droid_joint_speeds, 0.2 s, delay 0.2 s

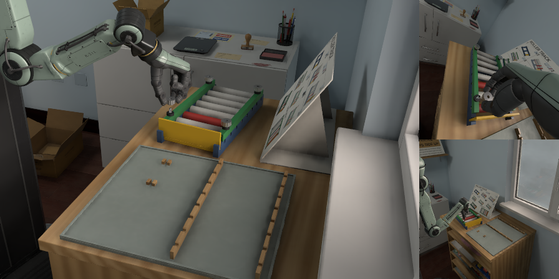R joints -18 0 120 30 -94 -44, 436 236 125, 0 2 -100, 33 94 2, 21, tips 19 36 149, 31 76 150, 8 76 150, -14 52 67. Torso joints 758. Base. Camera 1153 -718 668, -45 74 -49, 84 54 4

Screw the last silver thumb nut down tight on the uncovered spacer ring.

[-0.03, -0.01, -0.05, 0.01, 0.05, -0.05, 0.95, 0.000, 0.000, 0.000, 0.000, 0.000, 0.000, 0.000, 0.000, 0.000, 0.000, 0.000, 0.000, 0.000, 0.000, 0.000, 0.00]
